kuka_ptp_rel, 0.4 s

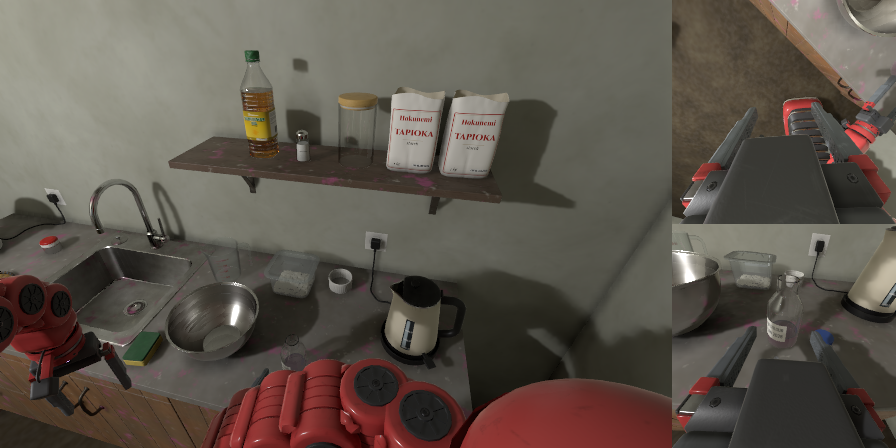R joints 16 27 -36 -17 -74 -28 161, 607 -160 83, 64 -70 -31, -73 -68 0, 80. L joints 52 31 -35 5 4 -37 18, 655 170 257, 0 0 -100, 0 -100 0, 80. Torso joints 864. Camera 161 -46 841, 71 -44 -55, -52 -85 0

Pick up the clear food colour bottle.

R: PTP_REL {A1 -2.92, A2 -2.38, A3 8.57, A4 3.46, A5 -8.18, A6 -0.61, A7 -7.95}
L: PTP_REL {A1 0.39, A2 -0.08, A3 -0.30, A4 -0.31, A5 -0.28, A6 0.46, A7 0.04}
SET_torso({t1 6.9})
